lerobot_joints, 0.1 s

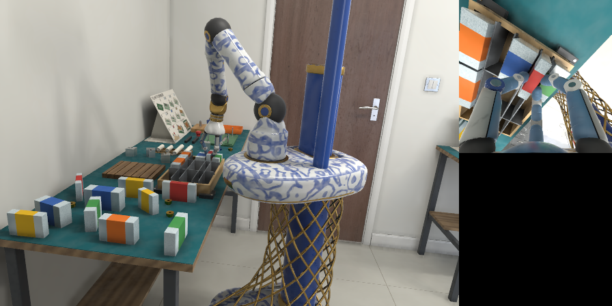R joints 53 38 -40 126 58 33 78, 101 -383 891, 8 -7 -99, -82 57 -10, 19, tips 0 -21 148, 12 10 145, -13 10 145. Torso joints 590. Base. Camera 732 1012 1342, -44 -85 -28, -89 45 5
{"j1.pos": 52.5, "j2.pos": 37.7, "j3.pos": -39.9, "j4.pos": 125.5, "j5.pos": 57.6, "j6.pos": 32.9, "j7.pos": 77.8, "grip.pos": 14, "thumb_x.pos": 0.0, "thumb_y.pos": -20.9, "thumb_z.pos": 147.8, "index_x.pos": 12.1, "index_y.pos": 10.3, "index_z.pos": 145.2, "middle_x.pos": -12.6, "middle_y.pos": 10.4, "middle_z.pos": 145.2, "t1.pos": 590.5, "forward.pos": 0.0, "left.pos": 0.0, "turn_left.pos": 0.0}

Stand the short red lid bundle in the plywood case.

{"j1.pos": 52.7, "j2.pos": 37.6, "j3.pos": -39.8, "j4.pos": 125.7, "j5.pos": 57.7, "j6.pos": 32.7, "j7.pos": 77.5, "grip.pos": 3, "thumb_x.pos": 0.0, "thumb_y.pos": -20.9, "thumb_z.pos": 145.8, "index_x.pos": 16.6, "index_y.pos": 9.8, "index_z.pos": 145.2, "middle_x.pos": -17.6, "middle_y.pos": 9.9, "middle_z.pos": 145.2, "t1.pos": 590.5, "forward.pos": 0.0, "left.pos": 0.0, "turn_left.pos": 0.0}
